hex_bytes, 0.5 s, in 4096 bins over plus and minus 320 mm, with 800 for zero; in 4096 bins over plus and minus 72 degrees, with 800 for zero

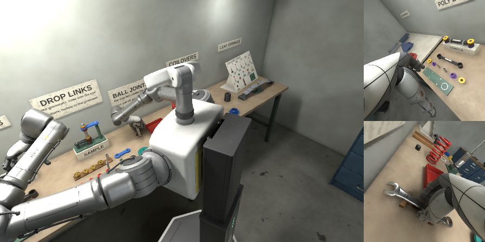R -374 963 1216, 3 100 5, 93 -5 38, 34, tips 14 25 134, 25 76 135, 7 75 135, -11 43 71. L -641 619 569, 0 100 0, 95 0 31, 104, tips 9 10 133, 25 -112 135, 6 -113 135, -11 -113 131. Base. Camera 987, -3 60 80, 100 5 0

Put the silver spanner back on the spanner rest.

80880E70B800800800ACF800800800800800800800800800800800800800800800800800800000800800800800800800800800800800800800800800800
